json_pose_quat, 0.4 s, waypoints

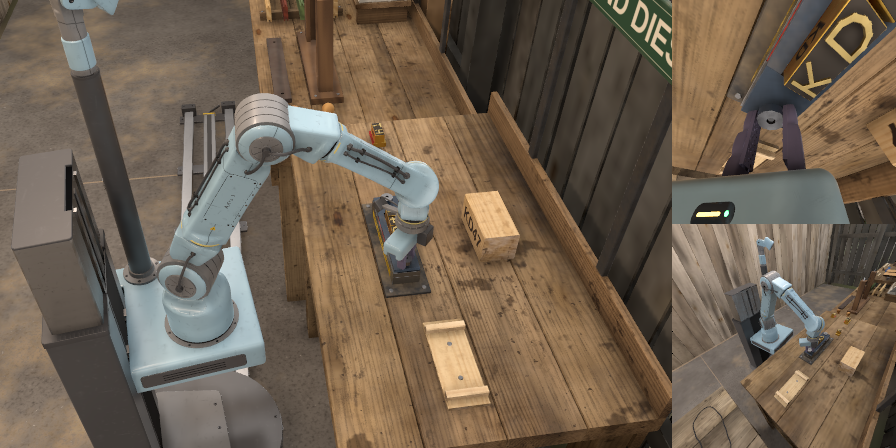R 510 -101 66, 1 -1 -100, 78 63 0, 25. Base. Camera 81 -1012 1084, 21 70 -68, 96 -28 0
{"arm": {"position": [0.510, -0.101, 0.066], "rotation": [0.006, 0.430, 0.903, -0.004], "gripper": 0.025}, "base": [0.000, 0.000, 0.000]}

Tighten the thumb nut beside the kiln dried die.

{"arm": {"position": [0.512, -0.105, 0.066], "rotation": [0.004, 0.578, 0.816, -0.001], "gripper": 0.000}, "base": [0.000, 0.000, 0.001]}
